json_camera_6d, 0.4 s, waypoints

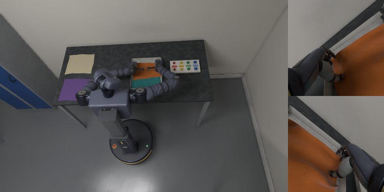R 139 -316 2077, 9 23 97, -3 -97 23, 44, tips 15 7 124, 15 88 126, 7 44 74, -10 40 66, -22 40 59. L -84 -299 2092, 9 23 97, 4 97 -23, 43, tips 16 -8 124, 15 -87 125, 6 -43 74, -10 -40 66, -21 -39 60. Base. Camera 1734, -9 -46 -88
{"right": {"position": [0.139, -0.316, 2.077], "rotation": [-0.995, 0.052, 0.083, -0.032, -0.972, 0.231], "gripper": 0.044, "thumb": [0.015, 0.007, 0.124], "index": [0.015, 0.088, 0.126], "middle": [0.007, 0.044, 0.074], "ring": [-0.010, 0.040, 0.066], "little": [-0.022, 0.040, 0.059]}, "left": {"position": [-0.084, -0.299, 2.092], "rotation": [0.996, -0.055, -0.075, 0.036, 0.972, -0.233], "gripper": 0.043, "thumb": [0.016, -0.008, 0.124], "index": [0.015, -0.087, 0.125], "middle": [0.006, -0.043, 0.074], "ring": [-0.010, -0.040, 0.066], "little": [-0.021, -0.039, 0.060]}, "base": [0.000, 0.000, 0.000]}

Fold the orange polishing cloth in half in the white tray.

{"right": {"position": [0.139, -0.299, 2.069], "rotation": [-0.995, 0.040, 0.088, -0.019, -0.973, 0.231], "gripper": 0.045, "thumb": [0.015, 0.008, 0.124], "index": [0.015, 0.086, 0.126], "middle": [0.007, 0.044, 0.074], "ring": [-0.010, 0.040, 0.066], "little": [-0.021, 0.040, 0.059]}, "left": {"position": [-0.084, -0.285, 2.087], "rotation": [0.996, -0.038, -0.087, 0.017, 0.972, -0.233], "gripper": 0.046, "thumb": [0.016, -0.004, 0.124], "index": [0.015, -0.087, 0.125], "middle": [0.006, -0.044, 0.074], "ring": [-0.010, -0.040, 0.066], "little": [-0.021, -0.039, 0.060]}, "base": [0.000, 0.000, 0.000]}
